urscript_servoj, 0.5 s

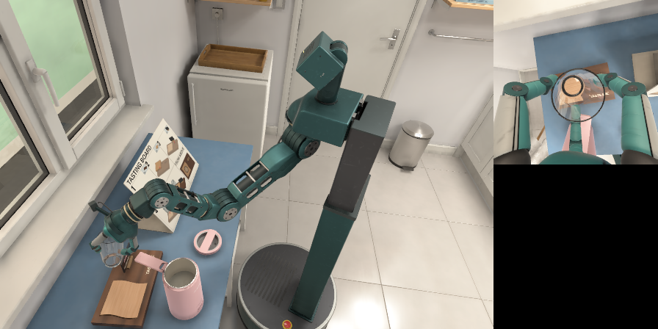R joints -60 56 81 -3 -75 159, 448 550 255, 43 20 -88, -24 -92 -32, 65, tips 0 -39 152, 35 20 152, -36 21 152. Torso joints 556. Base. Camera -127 847 1074, 32 -67 -67, -88 -47 4
servoj([-1.0502, 0.9778, 1.4133, -0.0552, -1.3096, 2.7831])
rq_move(144)
set_thumb([0.000, -0.039, 0.152])
set_index([0.035, 0.020, 0.152])
set_middle([-0.036, 0.021, 0.152])
set_torso([0.556])
set_base([0.000, 0.000, 0.0000])

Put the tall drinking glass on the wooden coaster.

servoj([-1.1560, 0.9995, 1.0303, -0.0905, -1.0843, 2.6611])
rq_move(169)
set_thumb([0.000, -0.026, 0.149])
set_index([0.019, 0.011, 0.148])
set_middle([-0.020, 0.010, 0.147])
set_base([0.000, 0.000, 0.0002])
